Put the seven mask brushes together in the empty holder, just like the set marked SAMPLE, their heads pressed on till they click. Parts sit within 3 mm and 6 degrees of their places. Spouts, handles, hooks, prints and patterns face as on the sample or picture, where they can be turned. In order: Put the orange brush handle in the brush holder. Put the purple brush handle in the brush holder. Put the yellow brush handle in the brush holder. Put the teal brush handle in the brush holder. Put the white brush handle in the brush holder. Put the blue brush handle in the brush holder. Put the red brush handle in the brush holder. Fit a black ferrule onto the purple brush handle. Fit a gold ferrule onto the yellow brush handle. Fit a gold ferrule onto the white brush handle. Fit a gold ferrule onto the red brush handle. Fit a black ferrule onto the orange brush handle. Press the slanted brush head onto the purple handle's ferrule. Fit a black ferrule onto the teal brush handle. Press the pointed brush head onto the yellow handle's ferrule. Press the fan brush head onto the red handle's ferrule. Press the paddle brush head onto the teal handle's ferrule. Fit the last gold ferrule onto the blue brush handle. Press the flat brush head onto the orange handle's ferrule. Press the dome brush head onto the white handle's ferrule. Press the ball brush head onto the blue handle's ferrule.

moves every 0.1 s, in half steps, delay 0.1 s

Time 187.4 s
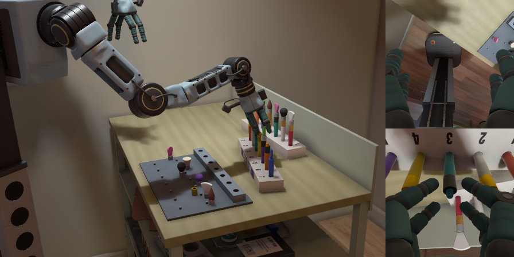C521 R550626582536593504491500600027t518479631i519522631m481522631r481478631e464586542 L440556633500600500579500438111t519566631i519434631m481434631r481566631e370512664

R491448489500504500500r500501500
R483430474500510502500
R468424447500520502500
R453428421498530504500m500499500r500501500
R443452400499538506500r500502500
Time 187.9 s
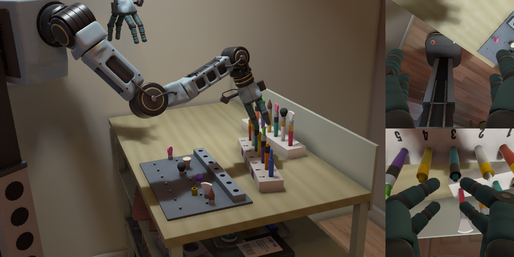C521 R548616579536593502495499600024t518480631i519520631m481521631r481478631e465586539 L440556634500600500579500438111t519566631i519434631m481434631r481566631e370512664

R435480386499542506500m500499500
R432510381501544506500r500501500e442532452
R430530379501546506500e431536455
R430540379501546506500
R428544379499546508500
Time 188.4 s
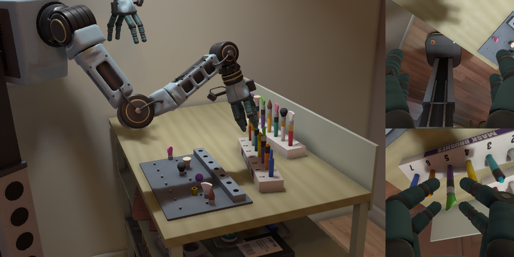C521 R536613558532595494522499598024t518480631i519520631m481521631r481480631e456591529 L440556633500600500579500438111t519566631i519434631m481434631r481566631e370512664

R428546377501546508500
R428548377501546506500
R428548377501546506500
R428548379501546506500
R429548381501546506500
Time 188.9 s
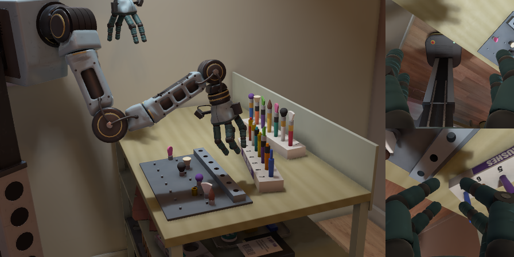C521 R523622534525596487550499586024t518480631i519520631m481520631r481480631e440596522 L440556633500600500579500438111t519566631i519434631m481434631r481566631e370512664

R429548383501544506500
R436542398500540504500
R449536419500532504500
R466526445500522502500
hold
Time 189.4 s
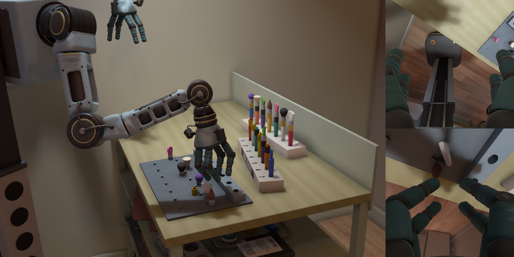C521 R510631513517597483573499569024t518480631i519520631m481520631r481480631e427598518 L440556633500600500579500438111t519566631i519434631m481434631r481566631e370512664

R491506487
hold
hold
R496498498
hold
R500508496
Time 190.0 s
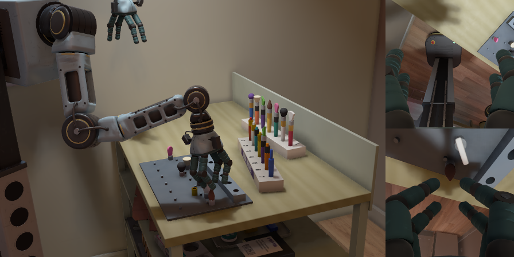C521 R508633509516597482576500565024t518480631i519520631m481520631r481480631e425598518 L440556633500600500579500438111t519566631i519434631m481434631r481566631e370512664

R503522494
R505536491
R503542494
R500536496
hold
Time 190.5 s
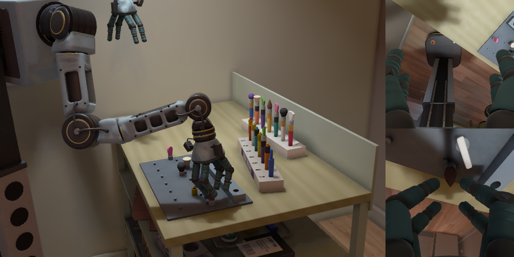C521 R509639508516597482576500565024t518480631i519520631m481520631r481480631e425598518 L440556633500600500579500438111t519566631i519434631m481434631r481566631e370512664

hold
R498502500
R498500500
hold
Rt500501500i500499500m500499500r500501500
Rt500505500i500495500m500495500r500505500
hold
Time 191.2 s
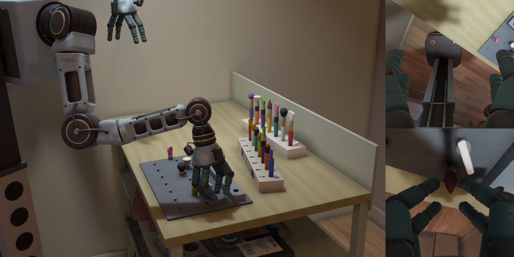C521 R509641508516597481576500565024t518481631i519520631m481520631r481480631e424598518 L440556633500600500579500438111t519566631i519434631m481434631r481566631e370512664

Rt500505500i500495500r500505500
Rt500505500i500495500m500495500r500505500
Rt500505500i500495500r500505500
Rt500501500i500498500m500495500r500505500
Rt500499500i500500499m500495500r500505500
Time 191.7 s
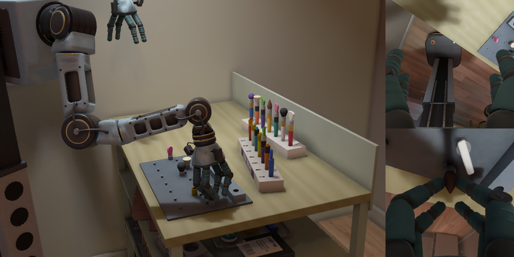C521 R509641508516597481576500565011t518487631i519515631m481514631r481487631e424598518 L440556633500600500579500438111t519566631i519434631m481434631r481566631e370512664

Ri500500499r500505500
Rm500495500r500505500
Rm500495500r500505500
hold
Rt500504499i500496499m500497499r500504498
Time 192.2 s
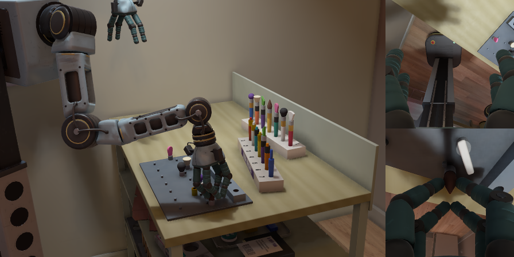C521 R509641508516597482576500565013t518486631i519515631m481508631r481494632e424598518 L440556633500600500579500438111t519566631i519434631m481434631r481566631e370512664

Rt500507497i500491497m500492496r500509495
Rt500510496i500485494m500487493r500514492
Rt500509496m500487493
R498494500i500485494m500487493r500514493
R498482500e503502506
R498464500
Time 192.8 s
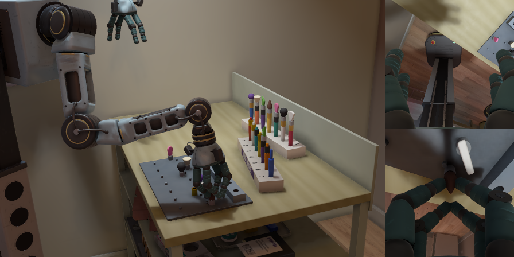C521 R509641508516597481576500565009t518489630i519513631m481506631r481495630e424598518 L440556633500600500579500438111t519566631i519434631m481434631r481566631e370512664

R500444504502498500500t500509497
R505428511500496500500
R522424532500490500500
R541432560500484500500
R557440582500478500500
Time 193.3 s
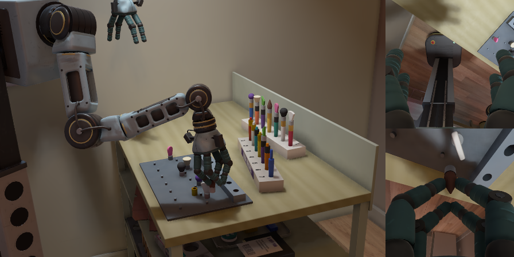C521 R510631510516597482575500567009t518489631i519513631m481506630r481495630e427598518 L440556633500600500579500438111t519566631i519434631m481434631r481566631e370512664

R565446597500474500500
R568450601500472500500
R568450603502472500500
R568450603502472500500
R568450603502472498500
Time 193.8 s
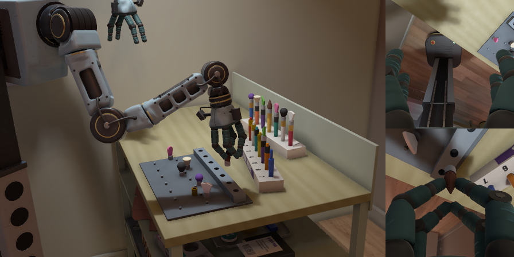C521 R523620528519597485562500578009t518489631i519513631m481506630r481495630e443595521 L440556634500600500579500438111t519566631i519434631m481434631r481566631e370512664

R570450603502472498500
R570450603502472498500
R570450603502472498500
R568450603502472498500
R566464601502474500500e568452565
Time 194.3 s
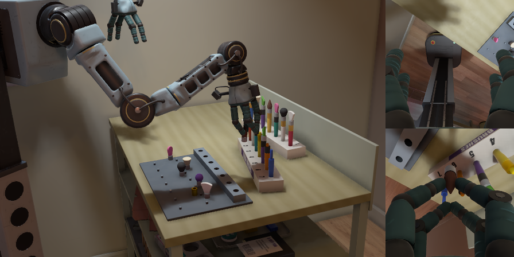C521 R537611549521597489546500589009t518489631i519513631m481506630r481495630e460588529 L440556633500600500579500438111t519566631i519434631m481434631r481566631e370512664

R563486598502474500500
R553508581502478498500
R539524560502482498500
R522526538
R508518521
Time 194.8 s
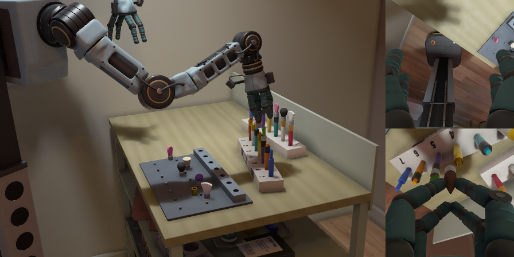C521 R550608566522597492532500595009t518489631i519513631m481506630r481495630e471580540 L440556634500600500579500438111t519566631i519434631m481434631r481566631e370512664

hold
hold
hold
hold
hold
R496502498
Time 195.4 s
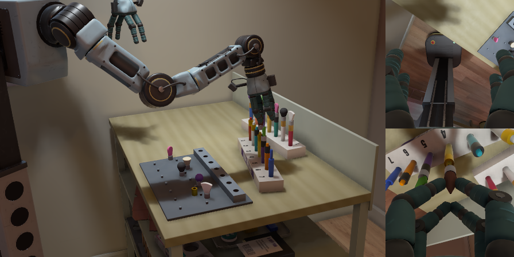C521 R551611569523597494530499596009t518489631i519513631m481506630r481495630e471580542 L440556633500600500579500438111t519566631i519434631m481434631r481566631e370512664

R494504499498500500500
R494506499
R496506498
R496506498
R496506498
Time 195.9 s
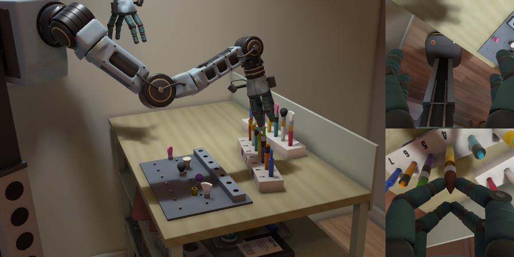C521 R551612569523597493530500596009t518489631i519513631m481506630r481495630e471580542 L440556633500600500579500438111t519566631i519434631m481434631r481566631e370512664

R496506500
R496506500
R498506500
R498506498
hold
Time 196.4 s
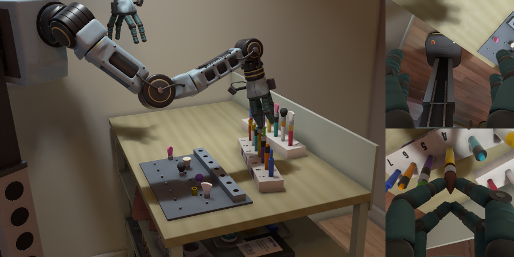C521 R551614569523597493530500596009t518489631i519513631m481506630r481495630e471580542 L440556633500600500579500438111t519566631i519434631m481434631r481566631e370512664

hold
hold
Rt500515493i500475487m500477487r500523486
R498504500t500524487i500464476m500466475r500534474
R498508498t500526484i500461472m500464471r500536470
R498512496m500464471r500536470
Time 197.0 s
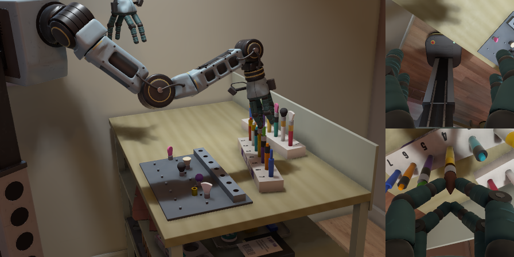C521 R551614569523597493530500596008t518489630i519513630m481506630r481496630e471580542 L440556633500600500579500438111t519566631i519434631m481434631r481566631e370512664

R498518496
R498522498
R500528498t501525486
R500532498
R502538498t501525485i500462473
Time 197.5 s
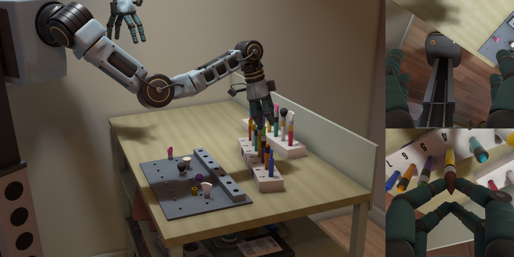C521 R551615569523597493530500596007t518490630i519513630m481506630r481496630e471580542 L439556633500600500579500438111t519566631i519434631m481434631r481566631e371512664

R502536498
R502536500
R502532502
R502516500
R500500500
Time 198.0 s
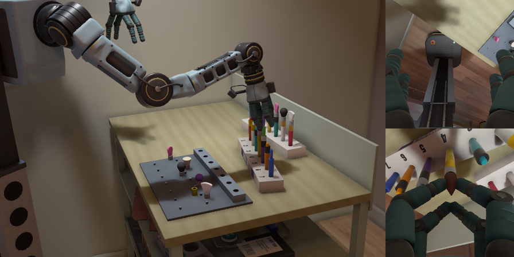C521 R551616569523597494530499596007t518490629i519513629m481506630r481496630e471580542 L438556634500600500579500438111t519566631i519434631m481434631r481566631e371512664

R498496498
hold
hold
hold
hold
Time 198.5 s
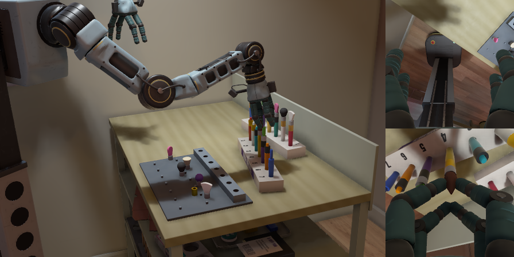C521 R551616569522597493529500596007t519490629i519513630m481506630r481496630e471581542 L440556633500600500579500438111t519566631i519434631m481434631r481566631e371512664

hold
Rt500519490i500469482m500471480r500529479
Rt500507498i500489496m500489495r500511495
Rt500499500i500501500m500501500r500499500
Rt500497500i500503500m500503500r500497500
R498500500t500495500i500505500m500505500r500495500
Rt500490501i500509500m500512500r500486500
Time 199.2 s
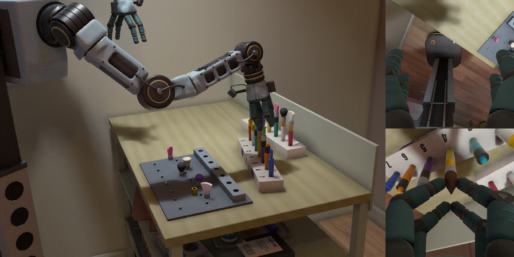C521 R551616569523597493530500596013t519487630i519516630m481508631r481493631e470581542 L440556633500600500579500438111t519566631i519434631m481434631r481566631e370512664

Rt500490501i500510501
Rt500495501i500504501m500509500r500489500
Ri500499501
hold
R498494498
R498478498
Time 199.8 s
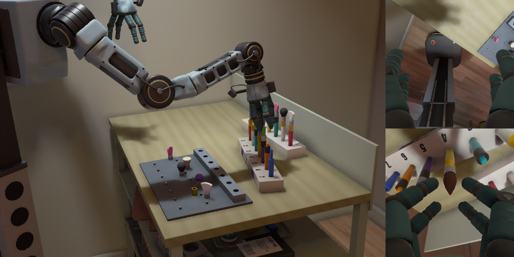C521 R551616569523597493530500596027t519479631i519522631m481520631r481480631e470581542 L440556633500600500579500438111t519566631i519434631m481434631r481566631e370512664

R496460496
R480446482
R462446462500504500500
R441466438500506500500
R425492420500508500500
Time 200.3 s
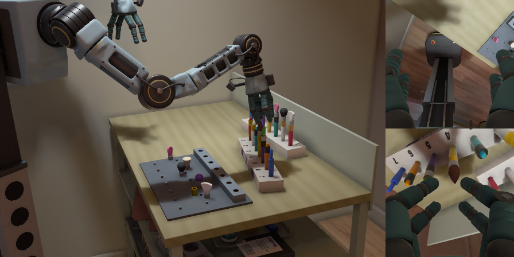C521 R549609567523597493530500595026t519479631i519521631m481520631r481479631e470581540 L440556634500600500579500438111t519566631i519434631m481434631r481566631e370512664

R416520411500508500500
R413538407500510500500e417552441
R415550409498510500500
R415556409498510502500
R415560409498510502500
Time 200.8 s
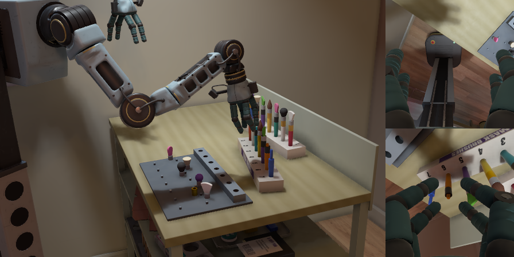C521 R534612551524597492535499594026t519479631i519521631m481520631r481479631e457590528 L440556633500600500579500438111t519566631i519434631m481434631r481566631e370512664

R415560409498510502500
R415560407498510500500
R415558409498508500500
R418556410498508500500
R423554418498508500500
